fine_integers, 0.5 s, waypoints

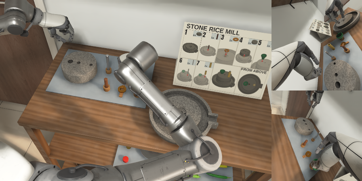R 595 -185 192, -1 -1 -100, 75 66 -1, 16, tips 15 28 134, 16 72 135, 7 47 80, -11 44 71. L 695 117 228, 25 -10 -96, -45 87 -20, 3, tips 16 -35 132, 18 -63 133, 7 -47 79, -11 -44 70. Camera -24 -406 934, 60 17 -78, 31 -95 2
59546,-18457,19201,-12965,-28580,131,1592,1476,2755,13434,1620,7219,13518,662,4715,8045,-1077,4374,7147,69482,11701,22754,-7125,28206,-2296,334,1626,-3535,13191,1757,-6288,13259,662,-4691,7853,-1082,-4361,6983

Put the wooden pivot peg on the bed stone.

64283,-8824,14378,-9298,-30065,-2,1593,1417,2772,13391,1560,7263,13588,672,4707,8070,-1077,4394,7122,70117,15423,17128,-3272,28439,-2812,1853,1450,-2558,13468,1584,-7517,13585,685,-4722,7999,-1083,-4364,7163
